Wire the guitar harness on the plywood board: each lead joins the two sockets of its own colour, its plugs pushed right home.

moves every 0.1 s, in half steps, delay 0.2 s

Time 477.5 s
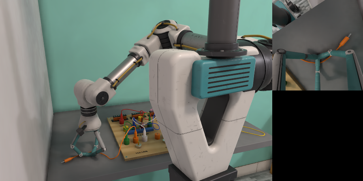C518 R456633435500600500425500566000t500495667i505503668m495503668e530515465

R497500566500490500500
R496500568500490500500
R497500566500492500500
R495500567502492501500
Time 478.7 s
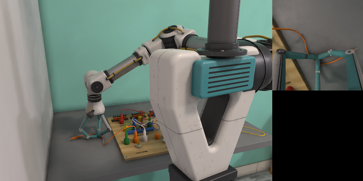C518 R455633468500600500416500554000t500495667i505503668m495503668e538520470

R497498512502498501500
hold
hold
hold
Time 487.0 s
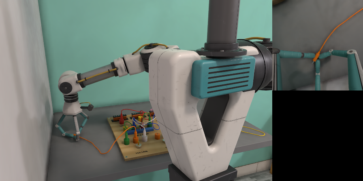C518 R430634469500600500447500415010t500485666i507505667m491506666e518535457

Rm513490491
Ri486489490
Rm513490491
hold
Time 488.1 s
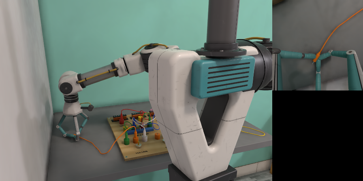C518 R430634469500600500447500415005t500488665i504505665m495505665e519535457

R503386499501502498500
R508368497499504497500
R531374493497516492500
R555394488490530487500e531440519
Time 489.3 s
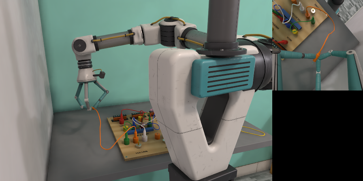C518 R455598464511598482414500448005t500488665i504505665m495505665e538512468

R597492483473556493500e614502537
R597494483472556495500e623506532
R597494483471556497500e638508527
R597496483472556500500
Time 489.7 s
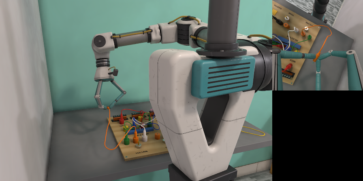C518 R471596461507593464402499479005t500488665i504505665m495505665e556511475

R597500483472556500500
R597502485473556502500
R597502485472556506500
R597504483473556508500e672524474
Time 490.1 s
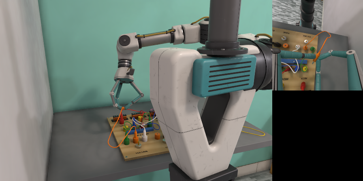C518 R487595457493586449401499512005t500488665i504505665m495505665e580512479

R597508483474556511500
R595516484476554512500
R588536486478550511500
R574560487483542510500
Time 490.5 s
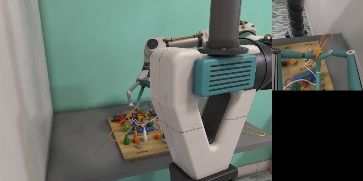C518 R502596455471576442410499544005t500488665i504505665m495505665e609516476

R547584491488528508500
R522596494e524544488
R506584496
R498562499
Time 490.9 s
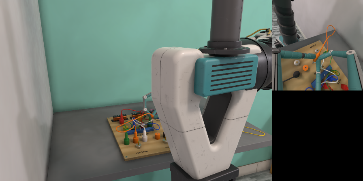C518 R514604453451568445425500566005t500488665i504505665m495505665e631524466

R499532497
hold
R499502497
hold
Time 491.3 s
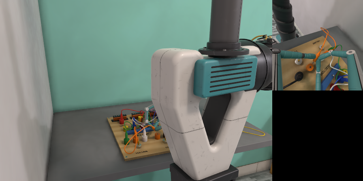C518 R515616453450566445426500567005t500488665i504505665m495505665e630529467

hold
hold
hold
hold
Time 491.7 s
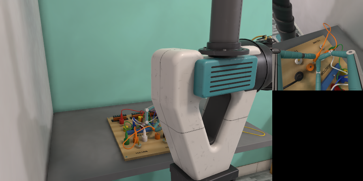C518 R515617453450567445426500567005t500488665i504505665m495505665e630529467

hold
hold
hold
hold
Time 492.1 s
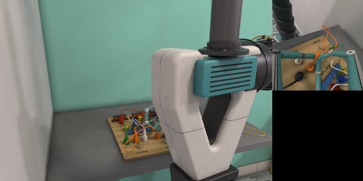C518 R515617453450567445426500567005t500488665i504505665m495505665e630529467

R500506500
R502512501503500499500
R501514503
R503512503
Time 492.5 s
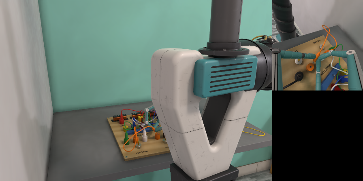C518 R515617453450567445426500567005t500488665i504505665m495505665e630529467

R503510503
R505508504
R505506504500500500500
R505506504
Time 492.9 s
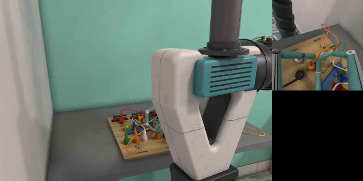C518 R515619454450567446426500567005t500488665i504505665m495505665e630530467

R506502502
R505500504501500498500
R507498505503500497500
R506496507504500495500
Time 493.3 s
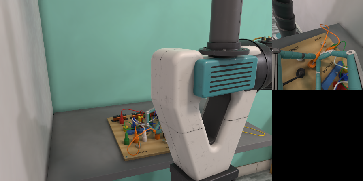C518 R516620455450567445426500567005t500487665i505505665m496505665e630530467

R508496507506500496500
R510496508507500494500
R510496508507500494500
R510496508507500494500
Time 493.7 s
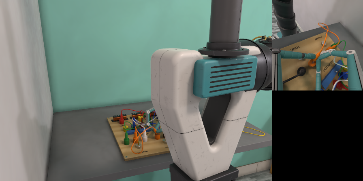C518 R517620456452570447426500567004t500487665i505505666m496505665e630529467

R509498510507500494500
R511498511507500494500
R510500508507500494500i484490488m512489489
R509502506
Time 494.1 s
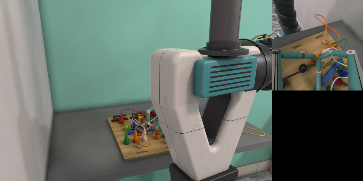C518 R518620457454573450426500567004t500488664i505505666m497506666e631528467

R506504502504500495500
hold
R503506499t500512495i484489489
R501506496e497500501
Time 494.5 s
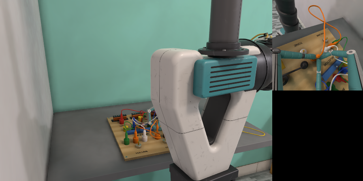C518 R520620459456576452426500567005t500489664i506505666m497506666e631527467

R500508496e499496502
R498508495
R499504493
R499504493
